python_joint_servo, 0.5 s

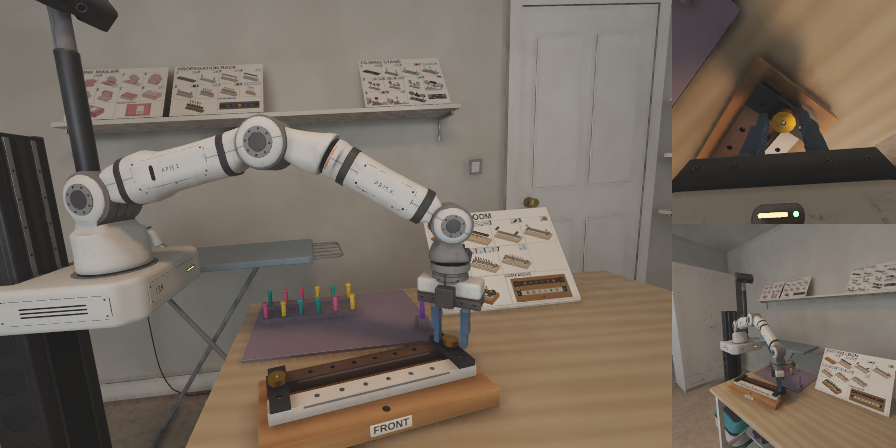R joints 12 73 50 0 57 -66, 770 -156 88, 0 0 -100, 81 -59 0, 38. Torso joints 604. Base. Camera 550 -695 406, 2 99 -15, 100 -3 -6
arm.servo_j([0.216, 1.267, 0.868, 0.002, 1.002, -1.157])
arm.gripper.move(0.038)
torso.move(0.604)
base.move(0.000, 0.000, 0.000)

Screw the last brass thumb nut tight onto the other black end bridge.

arm.servo_j([0.214, 1.264, 0.872, -0.004, 1.000, -2.194])
